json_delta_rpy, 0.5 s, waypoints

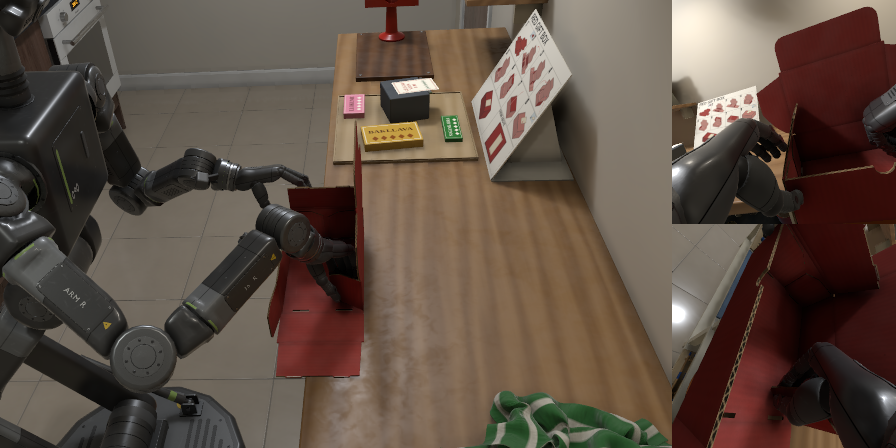R 536 -92 878, 27 -22 -94, 40 91 -10, 0, tips 14 37 124, 17 50 124, 4 48 124, -12 46 120, -26 48 108. L 451 105 942, 62 -32 -72, -79 -23 -57, 53, tips 14 -12 125, 20 -81 125, 4 -79 125, -13 -80 122, -27 -81 109. Base. Camera 581 -1081 1746, -3 81 -58, 100 0 -5

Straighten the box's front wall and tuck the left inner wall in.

{"right": {"position": {"x": -5.1, "y": -2.9, "z": -18.6}, "rotation": {"roll": -0.7, "pitch": 2.3, "yaw": 0.0}, "thumb": {"thumb_x": 4.5, "thumb_y": 26.2, "thumb_z": -11.8}, "index": {"index_x": 2.5, "index_y": -13.2, "index_z": -5.9}, "middle": {"middle_x": 0.4, "middle_y": -4.2, "middle_z": -2.6}, "ring": {"ring_x": 0.7, "ring_y": -1.0, "ring_z": -1.0}, "little": {"little_x": -2.0, "little_y": 0.9, "little_z": 0.4}}, "left": {"position": {"x": -0.1, "y": -9.2, "z": 5.8}, "rotation": {"roll": 0.2, "pitch": -6.1, "yaw": -13.9}, "grip": 0.40, "thumb": {"thumb_x": 2.8, "thumb_y": -7.1, "thumb_z": -1.0}, "index": {"index_x": 3.5, "index_y": 4.2, "index_z": 0.0}, "middle": {"middle_x": 0.0, "middle_y": -0.1, "middle_z": 0.0}, "ring": {"ring_x": 0.0, "ring_y": 0.2, "ring_z": -0.1}, "little": {"little_x": 0.1, "little_y": -0.2, "little_z": 0.0}}, "base": {"forward": 0.0, "left": 0.1, "turn_left": 0.0}}
